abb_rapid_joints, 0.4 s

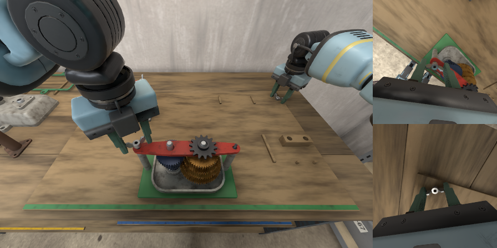R joints 125 30 -96 38 -88 87 -112, 695 -388 25, 3 -5 -100, -86 -50 0, 41. L joints 142 33 -87 122 111 -93 119, 386 106 149, 0 0 -100, 50 -87 0, 41. Torso joints 318. Base. Head 0 49. Camera 219 0 395, 66 0 -75, 0 -100 0
T_ROB_R: MoveAbsJ [125.1,30.0,-96.3,38.5,-87.7,87.0,-111.9], vmax, fine, tool0;
T_ROB_R: g_MoveTo 41.5;
T_ROB_L: MoveAbsJ [142.5,33.5,-87.1,121.9,111.2,-93.1,119.1], vmax, fine, tool0;
T_ROB_L: g_MoveTo 40.6;
Set_torso [317.6];
Set_base [0.0,0.0,0.0];
Set_head [-0.1,48.7];

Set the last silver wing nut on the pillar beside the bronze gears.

T_ROB_R: MoveAbsJ [125.0,29.4,-96.3,37.5,-87.7,87.0,-112.6], vmax, fine, tool0;
T_ROB_R: g_MoveTo 31.0;
T_ROB_L: MoveAbsJ [142.5,33.4,-87.1,121.8,111.3,-93.2,119.1], vmax, fine, tool0;
T_ROB_L: g_MoveTo 1.4;
